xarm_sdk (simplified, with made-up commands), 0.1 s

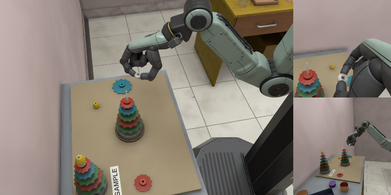R 536 -10 197, 18 31 -93, 87 -50 0, 6, tips 22 37 128, 25 71 131, 8 54 76, -14 52 67. Camera 518 529 782, -1 -62 -79, -100 2 0
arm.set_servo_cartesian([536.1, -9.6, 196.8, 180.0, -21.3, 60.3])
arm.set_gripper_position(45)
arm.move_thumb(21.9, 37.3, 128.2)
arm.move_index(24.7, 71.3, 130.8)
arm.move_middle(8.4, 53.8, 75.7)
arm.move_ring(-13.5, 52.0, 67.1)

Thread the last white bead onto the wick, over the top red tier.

arm.set_servo_cartesian([553.8, 30.1, 222.7, 180.0, -21.3, 59.8])
arm.set_gripper_position(0)
arm.move_thumb(24.1, 50.9, 122.4)
arm.move_index(27.0, 57.3, 122.8)
arm.move_middle(8.4, 53.8, 75.6)
arm.move_ring(-13.5, 52.0, 67.0)
